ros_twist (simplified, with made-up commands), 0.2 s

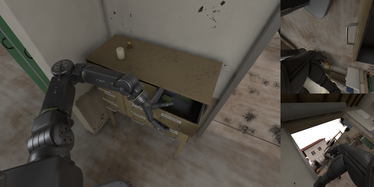R 540 -105 530, 38 92 11, 86 -39 34, 81, tips 13 -10 103, 18 89 104, 3 90 105, -11 90 102, -24 88 86. L 467 226 342, 90 -42 -11, 37 62 70, 81, tips 13 10 103, 18 -89 104, 3 -90 105, -11 -90 102, -24 -88 86. Camera 300 -23 840, 14 61 -78, 96 -28 -4

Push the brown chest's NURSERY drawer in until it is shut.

right_twist: {linear: {x: 0.000, y: 0.000, z: 0.000}, angular: {x: 0.00, y: 0.00, z: 0.00}}
right_gripper: {position: 0.081}
right_thumb: {thumb_x: 0.000, thumb_y: 0.000, thumb_z: 0.000}
right_index: {index_x: 0.000, index_y: 0.000, index_z: 0.000}
right_middle: {middle_x: 0.000, middle_y: 0.000, middle_z: 0.000}
right_ring: {ring_x: 0.000, ring_y: 0.000, ring_z: 0.000}
right_little: {little_x: 0.000, little_y: 0.000, little_z: 0.000}
left_twist: {linear: {x: 0.038, y: -0.157, z: -0.078}, angular: {x: -1.61, y: 0.52, z: 0.38}}
left_gripper: {position: 0.081}
left_thumb: {thumb_x: 0.000, thumb_y: 0.000, thumb_z: 0.000}
left_index: {index_x: 0.000, index_y: 0.000, index_z: 0.000}
left_middle: {middle_x: 0.000, middle_y: 0.000, middle_z: 0.000}
left_ring: {ring_x: 0.000, ring_y: 0.000, ring_z: 0.000}
left_little: {little_x: 0.000, little_y: 0.000, little_z: 0.000}
